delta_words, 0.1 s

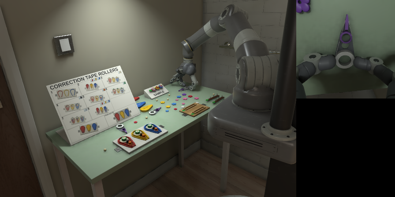R 216 560 1457, -4 100 6, -59 -7 81, 29, tips 0 -29 157, 30 121 160, 0 23 159, -30 121 160. Base. Camera 569, -3 39 92, 100 7 0

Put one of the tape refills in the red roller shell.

R right 0 close 15t500502499i500492506m500496499r500492506 B500500500
